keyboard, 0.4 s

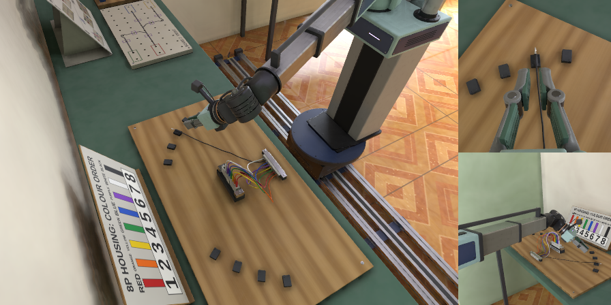R -108 663 643, -66 66 36, 49 2 87, 11. Camera 747, 1 78 62, 100 -1 0

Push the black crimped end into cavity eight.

> a2 f2 w1
